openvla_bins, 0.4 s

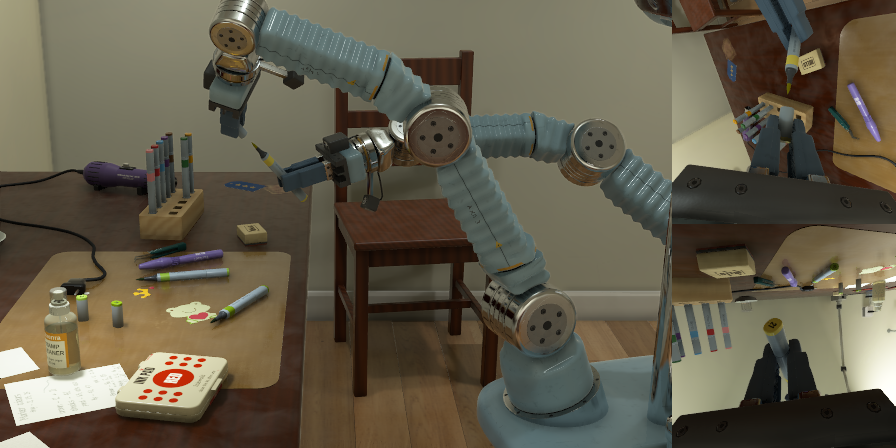R -81 -74 1647, -91 32 -26, 37 37 -85, 14. L -163 -159 1572, -12 55 82, -31 77 -56, 15. Camera 555, 0 -95 -31

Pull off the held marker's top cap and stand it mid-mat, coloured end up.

128 129 125 114 132 123 0 121 141 118 120 117 133 0
